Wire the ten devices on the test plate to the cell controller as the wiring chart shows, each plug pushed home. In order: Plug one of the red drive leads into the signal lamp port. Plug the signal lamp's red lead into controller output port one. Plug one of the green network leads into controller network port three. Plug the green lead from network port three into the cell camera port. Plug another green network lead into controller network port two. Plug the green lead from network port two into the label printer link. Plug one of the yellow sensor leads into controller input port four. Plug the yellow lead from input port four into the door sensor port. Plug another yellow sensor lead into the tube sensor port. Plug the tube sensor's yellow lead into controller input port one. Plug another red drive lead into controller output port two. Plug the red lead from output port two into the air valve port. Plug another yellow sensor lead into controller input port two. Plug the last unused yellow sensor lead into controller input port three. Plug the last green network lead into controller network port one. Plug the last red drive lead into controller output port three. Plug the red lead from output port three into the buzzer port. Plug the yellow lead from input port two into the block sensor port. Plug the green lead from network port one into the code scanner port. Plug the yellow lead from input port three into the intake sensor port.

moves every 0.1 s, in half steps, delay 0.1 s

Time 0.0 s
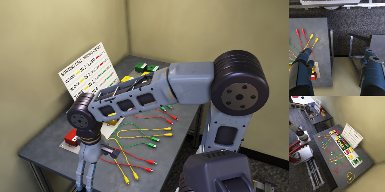C536 R460663372500600500458500409126t518426647i518574647m482574647r482426647e547568355

hold
B500498500
B500493500
B500485500
B500477500
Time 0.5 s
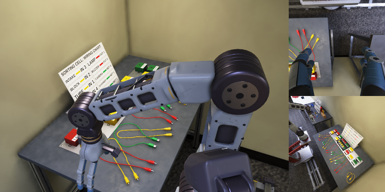C536 R460663374500600500458500409126t518426647i518574647m482574647r482426647e547568357

B500469500
B500463500
B499456500
B499451500
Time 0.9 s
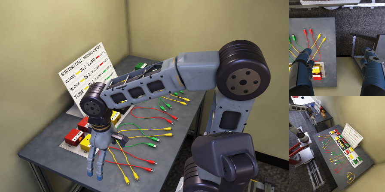C536 R466663387500600500458500409126t518426647i518574647m482574647r482426647e552568368

B500446500
B500441500
B500437500
B500434500
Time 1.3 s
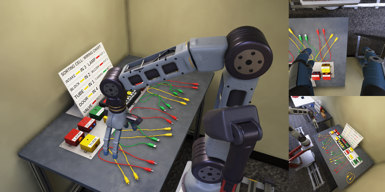C536 R477663409500600500458500409126t518426647i518574647m482574647r482426647e563568389

B499432500
B499430500
B500429500
B500429500
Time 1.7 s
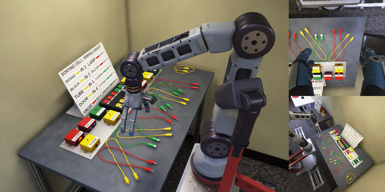C536 R490663436500600500458500409126t518426647i518574647m482574647r482426647e575568416

B499430500
B499431500
B500434500
B500437500
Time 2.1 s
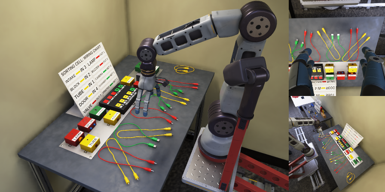C536 R503663464500600500458500409126t518426647i518574647m482574647r482426647e589568444

B500441501
B500446500
B499452500
B499457500
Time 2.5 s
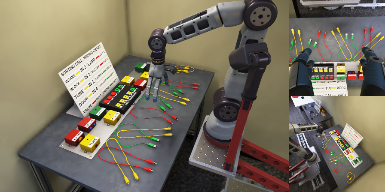C536 R514663487500600500458500409126t518426647i518574647m482574647r482426647e600568468

B500463500
B500470500
B500478500
B500485500
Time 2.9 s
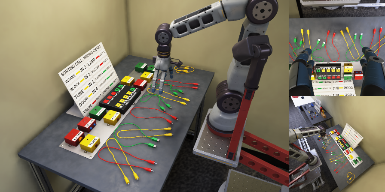C536 R520663500500600500458500409126t518426647i518574647m482574647r482426647e607568483

B500493500
hold
hold
hold
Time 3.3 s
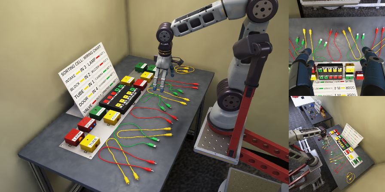C536 R521663503500600500458500409126t518426647i518574647m482574647r482426647e608568486

hold
R497504490498500496500t500502500i500498500m500498500r500502500
R493512478497500492500t500505500i500495500m500495500r500505500
R487522457495498486500t500509500i500492500m500492500r500508500
R482530439491498479500t500510500i500490500m500490500r500510500
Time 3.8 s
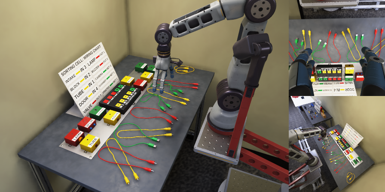C536 R521664500503600498458500409126t518428647i518571647m482571647r482429647e606568487

R473540420488498471500t500510500i500489500m500489500r500511500
R470546410486498467500t500507500i500489500m500489500r500511500
R470550406484498467500t500506500i500489500m500489500r500511500
R470548404484498467500t500505500i500489500m500489500r500511500
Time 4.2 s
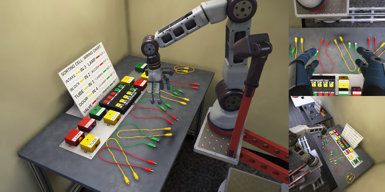C536 R516672484523597491460501409102t518441647i518559647m482559647r482441647e586569488

R470550404484498467500t500506500i500489500m500489500r500511500
R470552406484498467500t500507500i500489500m500489500r500511500
R468550406484498465500t500508500i500489500m500489500r500511500
R466552404484498465500t500508500i500489500m500489500r500511500
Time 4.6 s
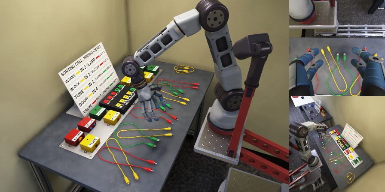C536 R510683463546587482462501408082t518448647i518546647m482546647r482454647e559577483

R468552404484500467500t500509500i500488500m500488500r500512500
R470552406484500467500t500509500i500488500m500488500r500512500
R468554408484498467500t500509500i500488500m500488500r500512500
R468556410486498469500t500509500i500488500m500488500r500512500
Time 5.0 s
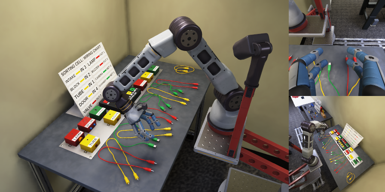C536 R504693441567569475463501407058t518458647i518532647m482532647r482467647e535593473

R475556422488500473500t500510500i500488500m500488500r500512500
R482556441489502479500t500511500i500494500m500494500r500506500
R486552463493502488500t500511499i500495499m500495499r500505499
R493544480496500494500t500511499
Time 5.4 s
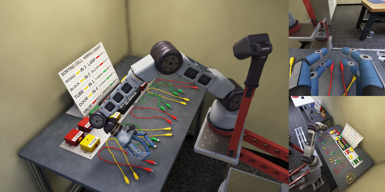C536 R499705425580552470465501406033t518470647i518520647m482520647r482480647e518612464

R498530494t500506500
R500520500t500505500
Rt500501499i500496499m500496499r500504499
R498504500t500506498i500489497m500489497r500511497
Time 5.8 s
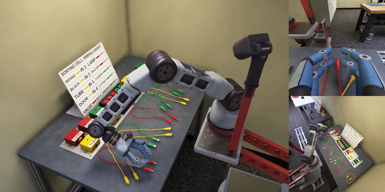C536 R498712422582549470465500406021t518480647i518518646m482518646r482482646e514619461

Rt500501500i500499500m500499500r500501500
Rt500505499i500496498m500496498r500504498
Rt500499501i500506502m500506502r500494502
Rt500499501
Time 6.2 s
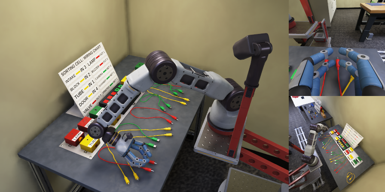C536 R497712422582549470465500406013t518484646i518513645m482513645r482487645e514619461

hold
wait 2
Ri500501500m500501500r500499500
hold
R502506498
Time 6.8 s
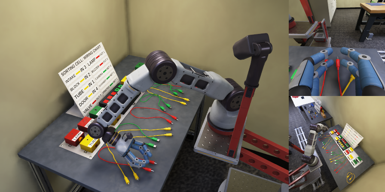C536 R497712422582549470465500406018t518483647i518517647m482517647r482483647e514619461

R504514498498500498500
R504524496
R504530494
R502528496
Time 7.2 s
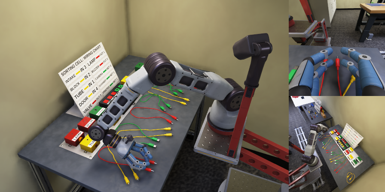C536 R498716421582548469465500406019t518483647i518518647m482518647r482482647e513621461

R502526498
R500522500
R500520500
R500516500
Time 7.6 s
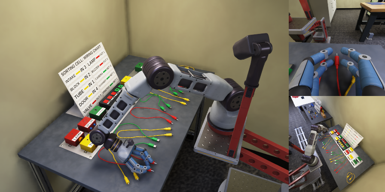C536 R499722421582548469465500406019t518483647i518518647m482518647r482482647e511625460

R500512500
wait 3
R498502500t500502500i500498500m500499500r500502500
Rt500505500i500495500m500495500r500505500
hold
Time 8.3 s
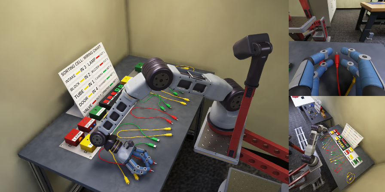C536 R498723421582548469465500406018t518483647i518517647m482517646r482482647e510626460

Rt500505500i500495500m500495500r500506500
Rt500505500i500495500m500495500r500506500
Rt500505500i500495500m500494500r500506500
Rt500505500i500495500m500499499r500501499
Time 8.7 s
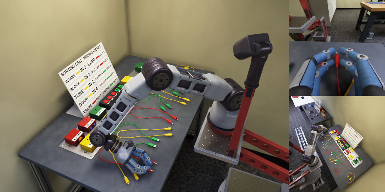C536 R498723421582548469465500406006t518489647i518512647m482514647r482486647e510626460

Rt500505500i500495500r500501499
Rt500497500i500501500m500497499r500504499
R500502500m500496500r500505499
Rm500495500r500506499
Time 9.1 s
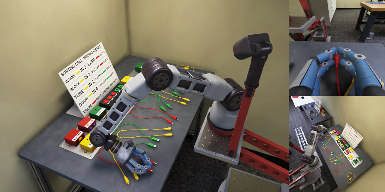C536 R498723421582548469465500406000t518493647i518508647m482514647r482486647e510626460

Rm500495499r500507499
Ri500501500m500494499r500507498
R502498500m500494498r500508498
R502490500m500493498r500508497
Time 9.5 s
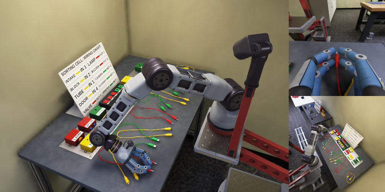C536 R498723421582548469465500406004t518490647i518510647m482513648r482487648e510626460

R500474500m500493497r500508497
R498460500m500492497r500509497
R500460500
R500466500m500491497r500510496
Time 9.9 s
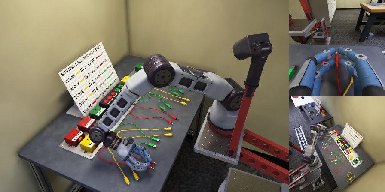C536 R498717421582548469465500406005t518490647i518510647m482513648r482487648e512623460

R500480500m500491496
Rm500490496
Rr500511496
Rm500489496r500511495
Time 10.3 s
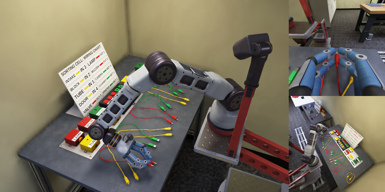C536 R498713421582548469465500406005t518490647i518510647m482513648r482487648e514620461

R498498500m500489495
R492492503502498506500r500512495
R481482511503498512500m500488495r500512495
R463466520505496522500
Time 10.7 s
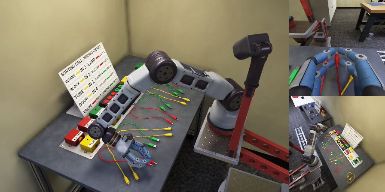C536 R497712421581551470466499406005t518490647i518510647m482513647r482488647e514619461

R446452529506494532500m500487495r500513494
R434438534507492541500
R425434539509492547500m500486495
R421432541509492549500m500486494r500514494
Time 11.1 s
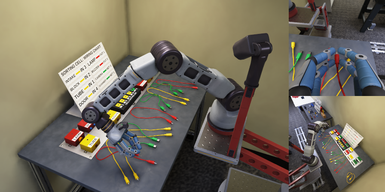C536 R484702428566571476471496405005t518489647i518510647m482513647r482488647e519610465

R421432543509492549500m500485494
R421442543509492549500
R417454543509492549500r500515494
R413474546509492547500m500484494
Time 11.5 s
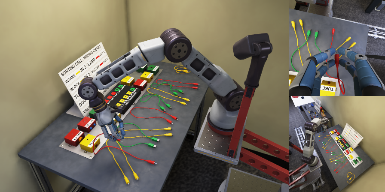C536 R466689438537592485478492403005t518489647i518510647m482513647r482488647e528600469

R409488550509492547500m500484493
R402500552509492549500m500483493r500516494
R400506552509492551500r500516493
R398510553511492549500m500483493r500517493
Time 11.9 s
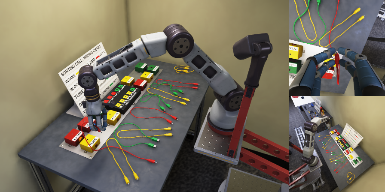C536 R444686449503600492487493401005t518489647i518510647m482512647r482488647e530597472

R398512553511492549500m500482493
R400514552509492549500
R405516550507492547500m500482492r500518493
R421528541507494541500r500518492
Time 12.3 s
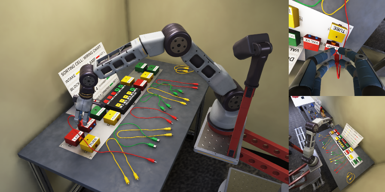C536 R421688461469595498495496400005t518489647i518510647m482512647r482488647e529597476

R442542530506496530500m500481492
R465550518503498518500m500481491r500519492
R483554509501498508500
R496544502r500520491
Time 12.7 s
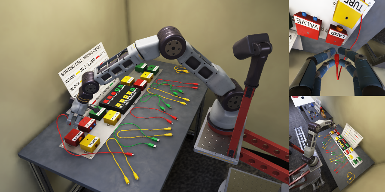C536 R409696467452588500498499400005t518489647i518510647m482512647r482488647e525601478

R500528500500500502500m500480491
R502514500
Rr500521491
Rm500480490r500521490
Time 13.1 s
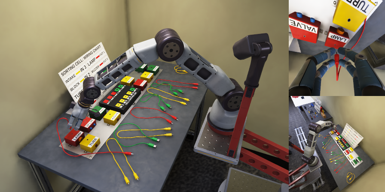C536 R409702467451587500498499400005t518489647i518510647m482512647r482488647e523603478

Rm500479490
Rr500522490
hold
hold
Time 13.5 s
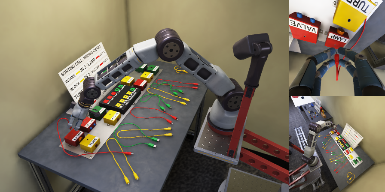C536 R409702467451587500498499400005t518489647i518510647m482512647r482488647e523603478

Rm500478489r500523489
hold
hold
hold
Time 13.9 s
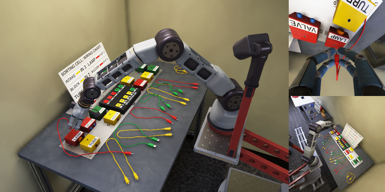C536 R409702467451587500498499400005t518489647i518510647m482512647r482488647e523603478

Rm500477488r500524488
hold
hold
Rr500525488
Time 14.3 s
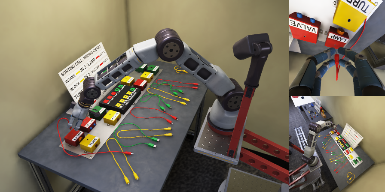C536 R409702467451587500498499400005t518489647i518510647m482512647r482488647e523603478

Rm500477488r500525487
Rm500476488
R500504500
R498512502r500526487
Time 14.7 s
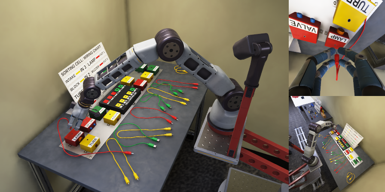C536 R409702467451587500498499400005t518489647i518510647m482512647r482488647e523603478

R498522506500502500500
R497530508m500476487r500526486
R498530506m500475487
R498526504r500527486
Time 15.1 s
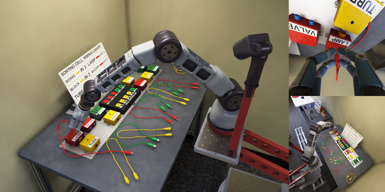C536 R409707469451587500498499400005t518489647i518510647m482512647r482488647e521605478

R500520502
R500516500
R500510500r500527486
R500508500m500474486r500528485
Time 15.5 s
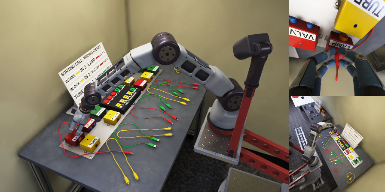C536 R408711469451587500498499400005t518489647i518510647m482512647r482488647e519607478

R500508500
hold
hold
R500504500499500488500m500473486r500529485
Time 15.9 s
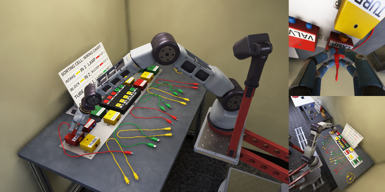C536 R408712469450587500498499400005t518489647i518510647m482512647r482488647e519608478

R500502500500500474500
R498500502500500464500
R498500502499500460500
R500506500498500470500m500472485r500529484
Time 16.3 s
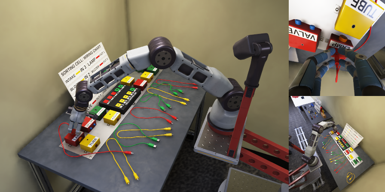C536 R408711469468595500497499400005t518489647i518510647m482512647r482488647e515612478

R502514500499500482500r500530484
R502514500
R502518500
R502522500m500472485
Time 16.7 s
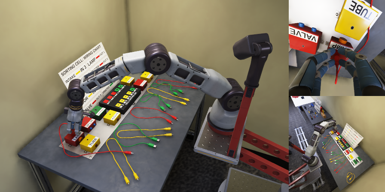C536 R409712469478598499497499400005t518489647i518510647m482512647r482488647e511619478

R502524500r500531484
R504526500
R504526500m500471485r500531484
hold
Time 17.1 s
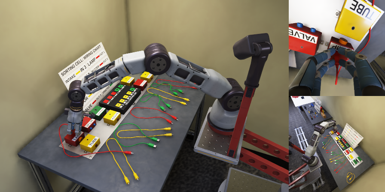C536 R409713469477597499497499400005t518489647i518510647m482512646r482488646e510619478

hold
R500512500
R500502500t500502500i500498500m500484494r500517493
R500502500t500505500i500495500m500496499r500505498
Rt500505500i500495500m500499500r500502500
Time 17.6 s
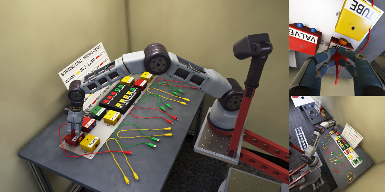C536 R409713469478598499497499400004t518490647i518510647m482512647r482488647e510619478

Rt500503500i500497500
Rt500502498i500496497m500493497r500507497
R500502500t500498499i500500498m500496498r500505498
Rt500492500i500507499m500502499r500498499
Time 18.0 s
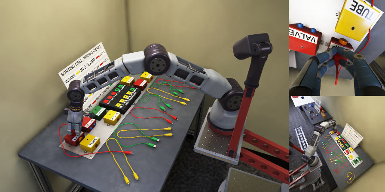C536 R409713469479598499497499400000t518493647i518507647m482513647r482487647e510620478

Rt500488501i500512501m500506500r500494500
Ri500512501m500506500r500493500
Rt500494500m500505500
hold
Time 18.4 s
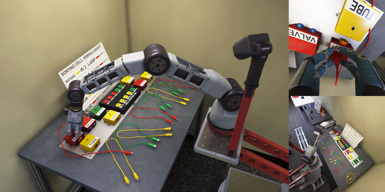C536 R409713469479598499497499400017t518483647i518516647m482517647r482483647e510620478

Rm500501500r500499500
hold
hold
R500492500
R500480500
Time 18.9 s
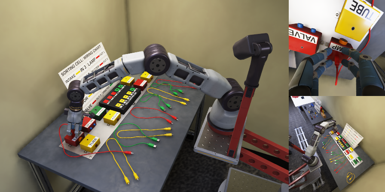C536 R409713469479598499497499400023t518481647i518520647m482520647r482480647e510620478

R498462500
R500448500
R508438499500500496500
R520436493499500490500
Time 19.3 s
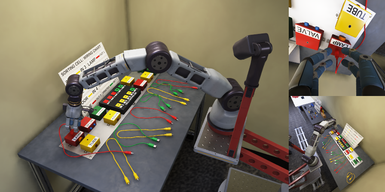C536 R409704469479598499497499400023t518481647i518520647m482520647r482480647e512617479

R539444485497502480500
R558456478498504470500t500502500i500498500m500498500r500503500
R576468473497504460500t500503499i500496499m500497499r500505499
R590478468497504454500t500507498i500490497m500490497r500511497
